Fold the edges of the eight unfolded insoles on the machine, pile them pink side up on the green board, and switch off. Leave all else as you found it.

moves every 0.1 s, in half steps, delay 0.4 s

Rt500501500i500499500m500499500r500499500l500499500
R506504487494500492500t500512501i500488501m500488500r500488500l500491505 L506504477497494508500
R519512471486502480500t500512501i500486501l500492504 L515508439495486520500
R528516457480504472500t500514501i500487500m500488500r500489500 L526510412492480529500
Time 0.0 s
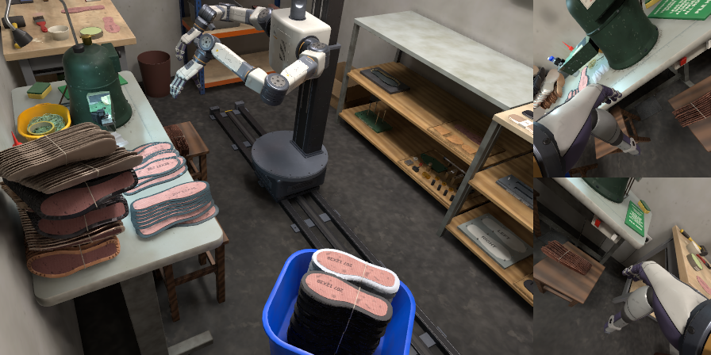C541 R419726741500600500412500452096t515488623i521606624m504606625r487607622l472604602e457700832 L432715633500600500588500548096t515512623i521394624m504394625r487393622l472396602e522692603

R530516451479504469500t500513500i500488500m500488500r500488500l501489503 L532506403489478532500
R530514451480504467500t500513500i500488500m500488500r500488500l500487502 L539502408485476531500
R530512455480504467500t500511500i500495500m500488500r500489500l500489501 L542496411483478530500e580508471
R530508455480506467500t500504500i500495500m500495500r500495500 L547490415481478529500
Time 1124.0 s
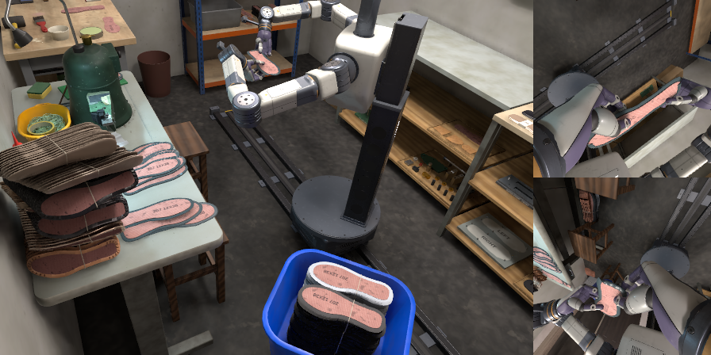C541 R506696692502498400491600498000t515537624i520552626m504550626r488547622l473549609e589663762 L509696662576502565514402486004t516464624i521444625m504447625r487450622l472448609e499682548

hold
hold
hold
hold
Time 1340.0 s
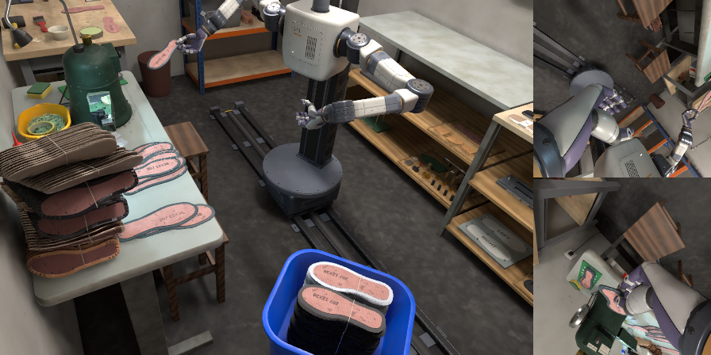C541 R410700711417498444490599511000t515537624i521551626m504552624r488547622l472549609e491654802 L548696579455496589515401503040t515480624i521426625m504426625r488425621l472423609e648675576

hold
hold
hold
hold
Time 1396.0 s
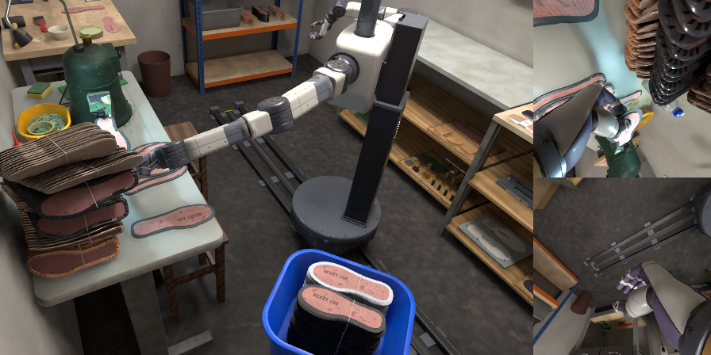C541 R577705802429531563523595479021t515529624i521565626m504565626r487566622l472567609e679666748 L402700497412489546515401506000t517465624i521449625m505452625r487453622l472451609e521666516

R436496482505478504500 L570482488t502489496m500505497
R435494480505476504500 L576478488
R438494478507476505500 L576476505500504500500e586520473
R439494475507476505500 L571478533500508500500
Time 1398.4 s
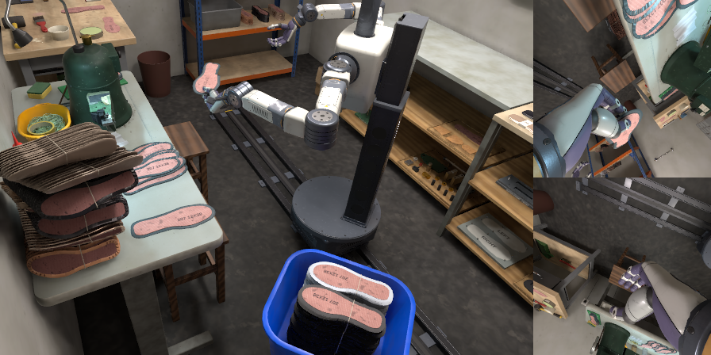C541 R516698756402508483506599511047t515516624i521578626m504578626r487578622l472580609e642665767 L459691595445490583515401498000t516465624i521450626m505452626r487453622l472451609e548665501

R483492435500480506500 L512508636500526500500
R485494433500480506500 L508510634500526500500
R486496436501480504500 L506512634500524500500
R489496435501480504500 L505512633500524500500
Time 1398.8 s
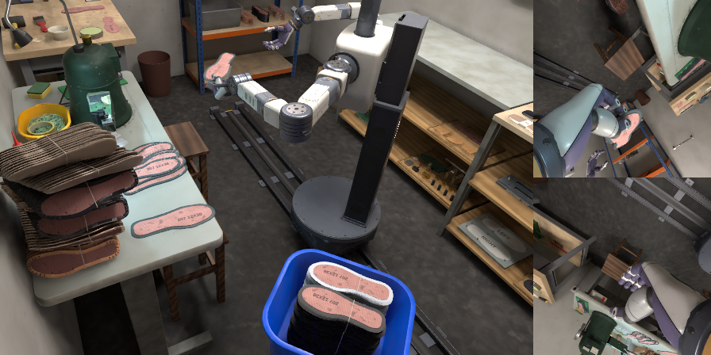C541 R512698745405505470502599512047t515516624i521578626m504578626r487578622l472580609e638665767 L463692619458490590514401495000t516465624i521450626m505452626r487453622l472451609e534665508

R490494433500480506500 L501514636500526500500e416504608
R492494438498482506500 L497516624500524500500e430500603
R493496459499488504500e481496500 L497508582500516500500e457500570
R499500485 L500504532
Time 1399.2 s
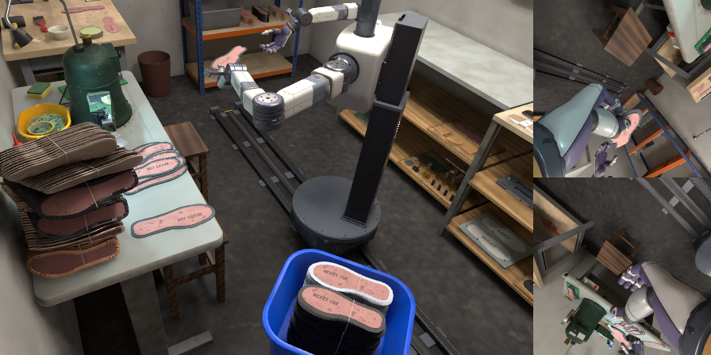C541 R509696731409501458496599512047t515516624i521578626m504578626r487578622l472580609e633665768 L466693646474490596513401493000t516465624i521450626m505452626r487453622l472451609e513666523

R501498496
hold
hold
hold
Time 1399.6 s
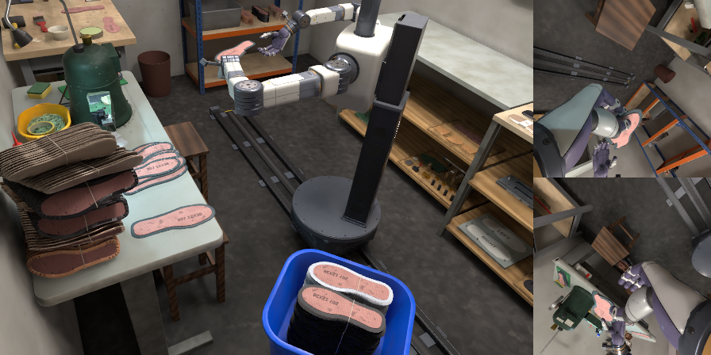C541 R507695720415498447491599510047t515516624i521578626m504578626r487578622l472580609e627666769 L466696670490490599512401491000t516465624i521450626m505452626r487453622l472451609e499667543

hold
R499500502
hold
hold
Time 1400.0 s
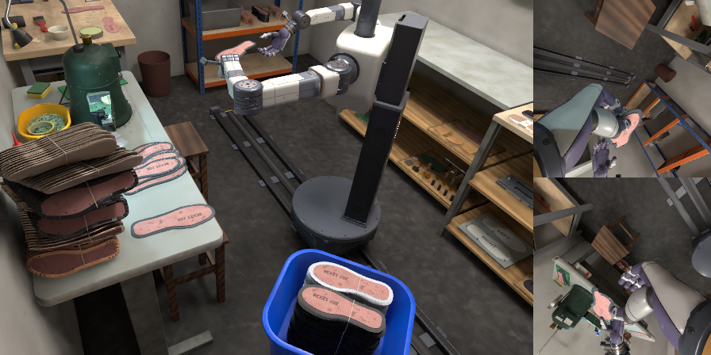C541 R508695719415498447491599511047t515516624i521578626m504578626r487578622l472580609e627665769 L467696670490490599512401491000t516465624i521450625m505452626r487453622l472451609e499667543

hold
hold
hold
hold
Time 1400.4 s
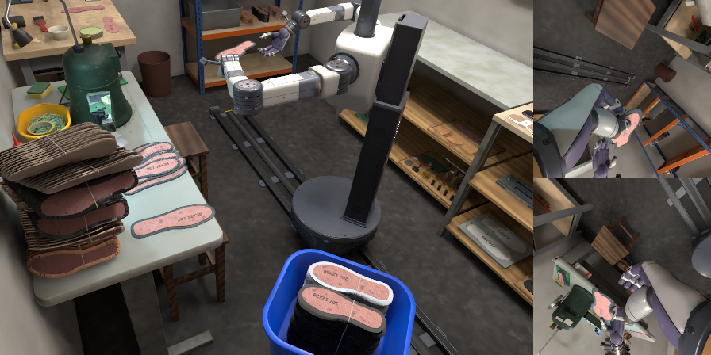C541 R507695719415498447491599511047t515516624i521578626m504578626r487578622l472580609e627665769 L466696670490490599512401491000t516465624i521450625m505452626r487453622l472451609e499667543

hold
hold
hold
hold
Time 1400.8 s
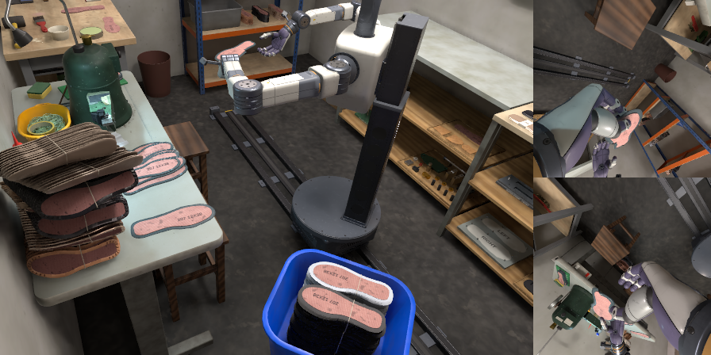C541 R507695719415498447491599511047t515516624i521578626m504578626r487578622l472580609e627665769 L466696670490490599512401491000t516465624i521450625m505452626r487453622l472451609e499667543

hold
hold
hold
hold
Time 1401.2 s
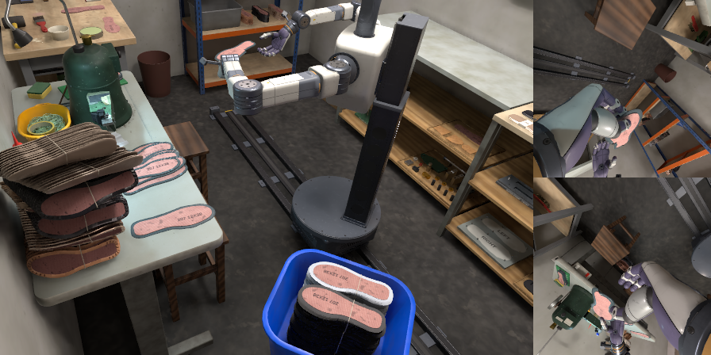C541 R507695719415498447491599511047t515516624i521578626m504578626r487578622l472580609e627665769 L466696670490490599512401491000t516465624i521450625m505452626r487453622l472451609e499667543

hold
hold
hold
hold
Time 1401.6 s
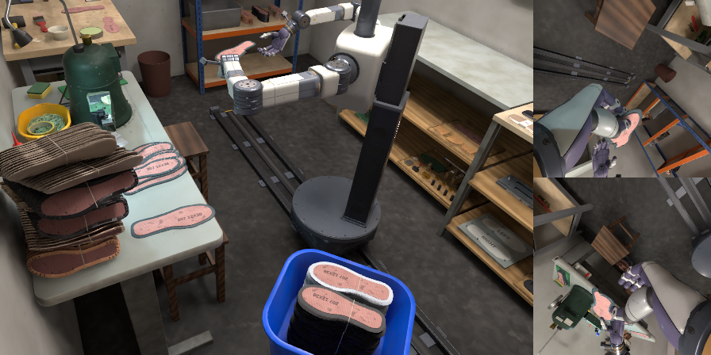C541 R507695719415498447491599511047t515516624i521578626m504578626r487578622l472580609e627665769 L466696670490490599512401491000t516465624i521450625m505452626r487453622l472451609e499667543

hold
hold
hold
L499500491
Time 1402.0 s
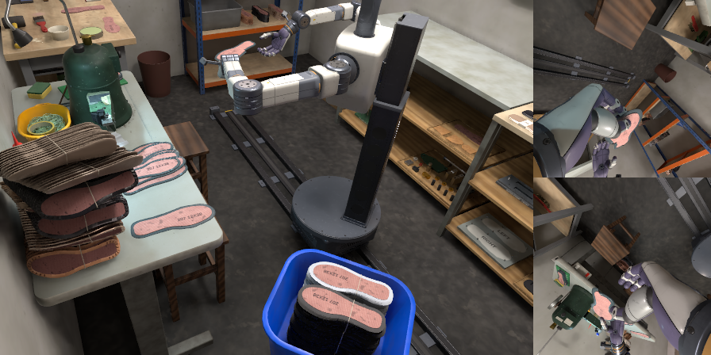C541 R507695719415498447491599511047t515516624i521578626m504578626r487578622l472580609e627665769 L466696670490490599512401491000t516465624i521450625m505452626r487453622l472451609e499667543

L495500447500494500500
L491502397500486500500
L489500367500482500500
L489500363500482500500
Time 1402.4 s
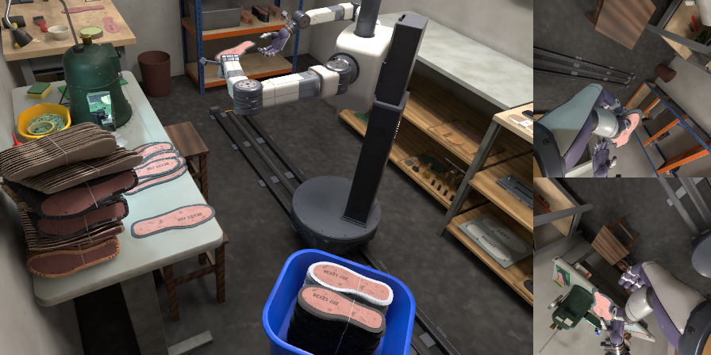C541 R507695719415498447491599511047t515516624i521578626m504578626r487578622l472580609e627665769 L466696670490490599512401491000t516465624i521450625m505452626r487453622l472451609e499667543

L487502366500482500500
L485502368500482500500
L485500368502482501500
L481502366500482500500
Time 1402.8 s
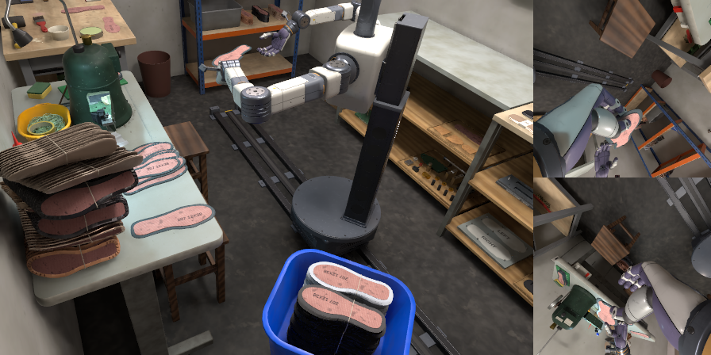C541 R507695719415498447491599511047t515516624i521578626m504578626r487578622l472580609e627665769 L464696650480490598513401493000t516465624i521450625m505452626r487453622l472451609e512667525

L479502366500482500500
L478502368500480500500t500487496i500507497m500506497
Re499500502 L476500369500480500500e583494463
L474500368500480500500
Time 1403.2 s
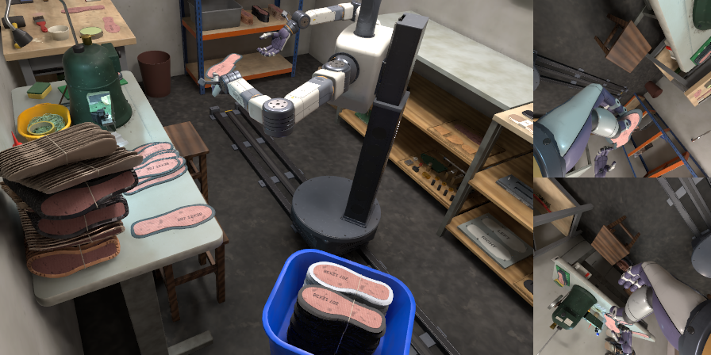C541 R507695719415498447491599511047t515516624i521578626m504578626r487578622l472580609e627665769 L461696623468490594514401494000t516465624i521450625m505452626r487453622l472451609e530666510

L472502367500480500500i499505498
L471500369500478500500
L469502369500478500500
L467502370500478500500
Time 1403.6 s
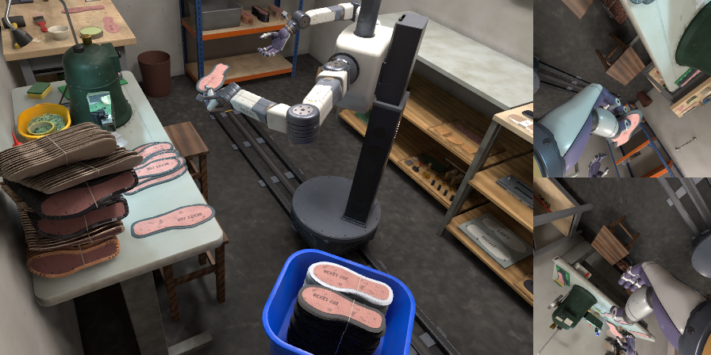C541 R507695719415498447491599511047t515516624i521578626m504578626r487578622l472580609e627665769 L456697596456490589514401496000t515466624i521451625m504452626r487453622l472451609e547665502

L464502371500478500500
L462500372500478500500
L461502374500476500500
L459502374500476500500
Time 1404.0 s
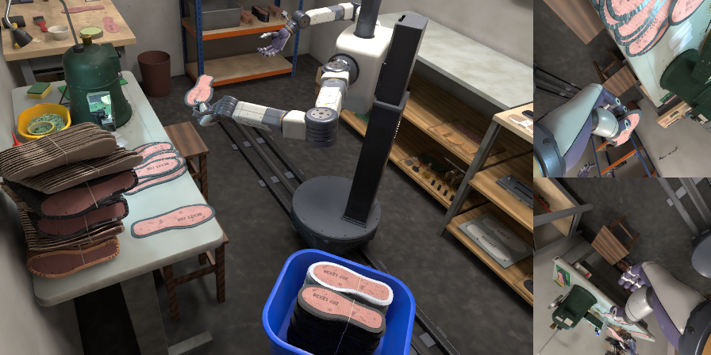C541 R507695719415498447491599511047t515516624i521578626m504578626r487578622l472580609e627665769 L450697573445490583515401498000t515465624i521450625m504452626r487453622l472451609e555664499

L456502372500474500500
L452502375500474500500
L450502377499474502500
L447502380499474502500
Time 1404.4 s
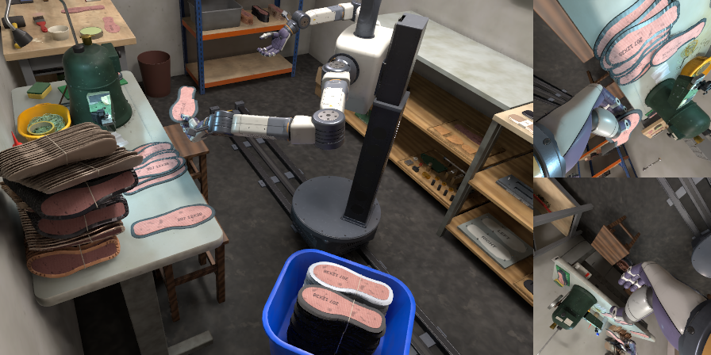C541 R507695719415498447491599511047t515516624i521578626m504578626r487578622l472580609e627665769 L442697547433490574515401500000t515465624i521450625m504452626r487453622l472451609e559664498

L442502380500472500500
L440502382500470500500
L436502387500468500500
L438502394498470499500
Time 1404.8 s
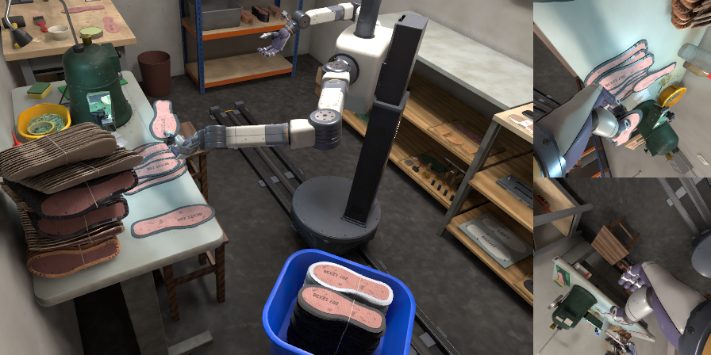C541 R507695719415498447491599511047t515516624i521578626m504578626r487578622l472580609e627665769 L433698521421490561515401503000t515465624i521450625m504452626r487453622l472451609e556665499

L458502432498480499500
L482500473
hold
hold
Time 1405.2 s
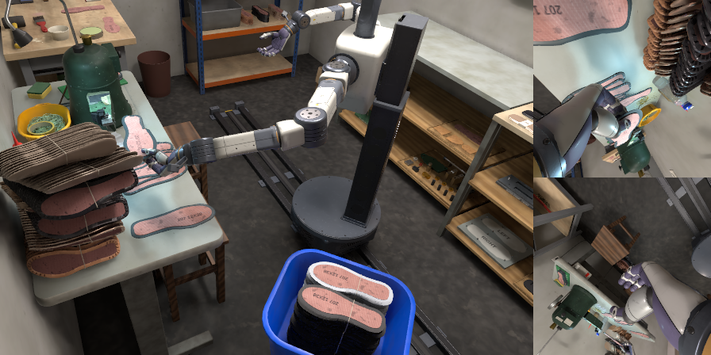C541 R507695719415498447491599511047t515516624i521578626m504578626r487578622l472580609e627665769 L420698496411490545514401506000t515465624i521450625m504452626r487453622l472451609e545666502

hold
hold
hold
hold
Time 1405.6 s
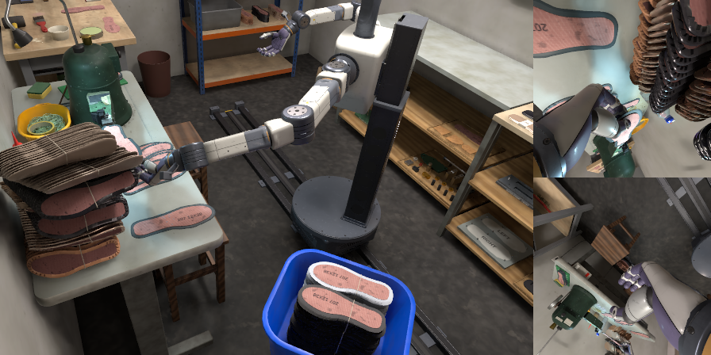C541 R507695719415498447491599511047t515516624i521578626m504578626r487578622l472580609e627665769 L415698487408491537513401508000t515465624i521450625m504452626r487453622l472451609e538666505

hold
hold
hold
hold
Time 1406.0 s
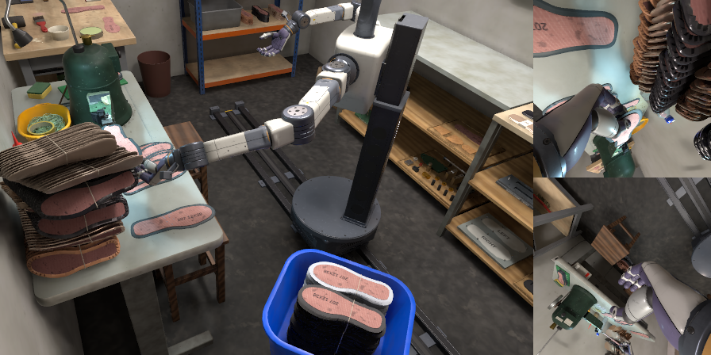C541 R507695719415498447491599511047t515516624i521578626m504578626r487578622l472580609e627665769 L415698487408491537513401508000t515465624i521450625m504452626r487453622l472451609e538666505

hold
hold
hold
L492500506502500501500
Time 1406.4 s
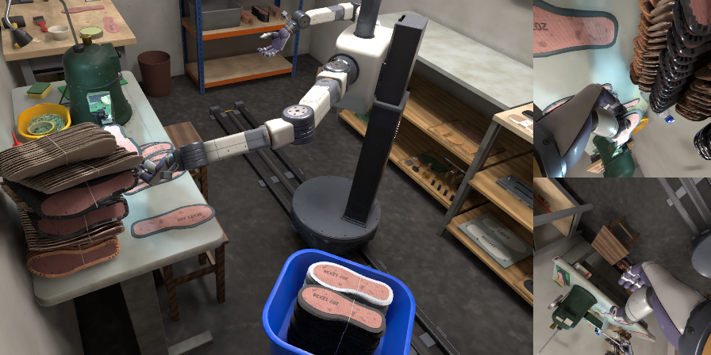C541 R507695719415498447491599511047t515516624i521578626m504578626r487578622l472580609e627665769 L415698487408491537513401508000t515465624i521450625m504452626r487453622l472451609e538666505

L482500509503502503500
L476502513503504503500
L477502511
L480502516501502503500
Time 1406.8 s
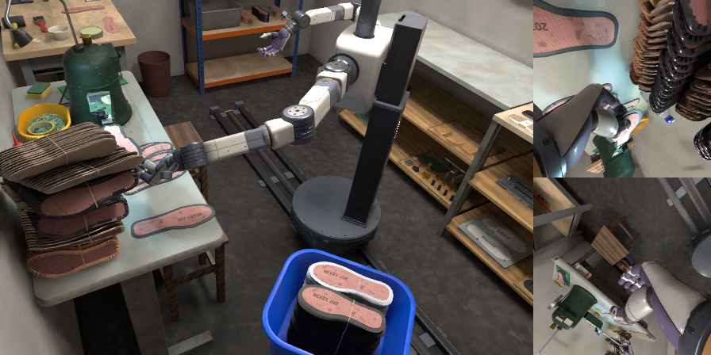C541 R507695719415498447491599511047t515516624i521578626m504578626r487578622l472580609e627665769 L415698487408491537513401508000t515465624i521450625m504452626r487453622l472451609e538666505

L483500517
L486502521
L489500519
L494500513
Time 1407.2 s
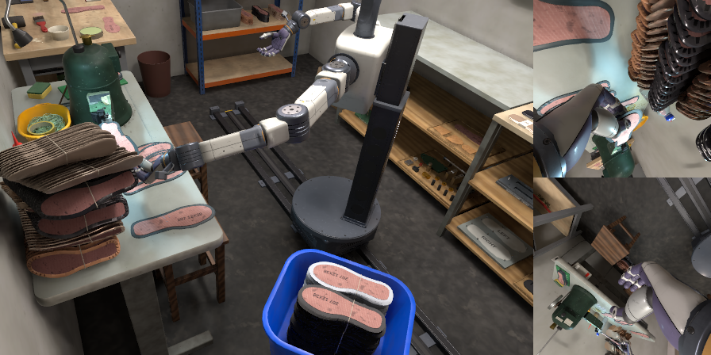C541 R507695719415498447491599511047t515516624i521578626m504578626r487578622l472580609e627665769 L410698490408489538515401506000t515465624i521450625m504452626r487453622l472451609e533667508

hold
hold
L500500500
hold
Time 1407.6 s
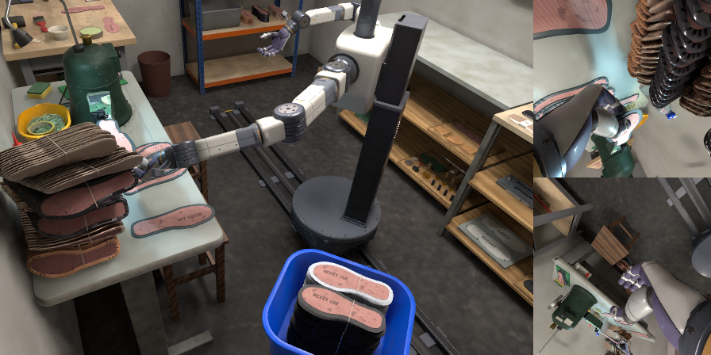C541 R507695719415498447491599511047t515516624i521578626m504578626r487578622l472580609e627665769 L408698494409488539516401506000t515465624i521450625m504452626r487453622l472451609e532667509

hold
L500502500
L500506500
L500510500
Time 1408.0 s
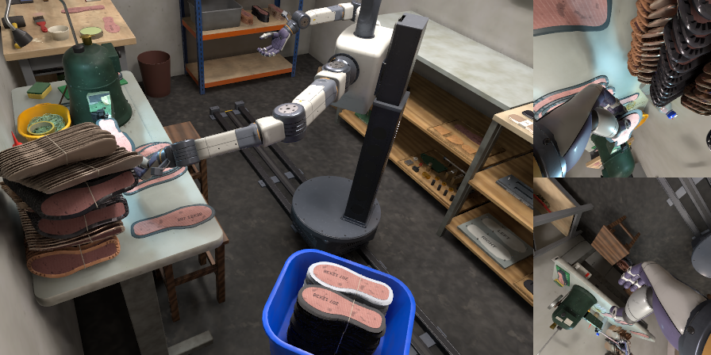C541 R507695719415498447491599511047t515516624i521578626m504578626r487578622l472580609e627665769 L408698494409488539516401506000t515465624i521450625m504452626r487453622l472451609e532667509

L499512502
L495508507
L494502511500502500500
L494498513
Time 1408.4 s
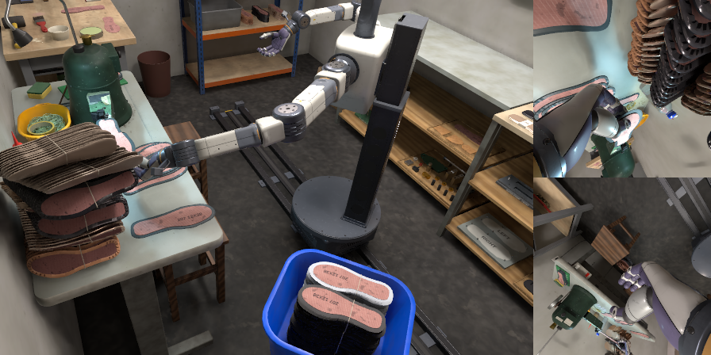C541 R507695719415498447491599511047t515516624i521578626m504578626r487578622l472580609e627665769 L408699494409488539516401506000t515465624i521450625m504452626r487453622l472451609e531667509

L500500500500500500500
L500500500
hold
hold
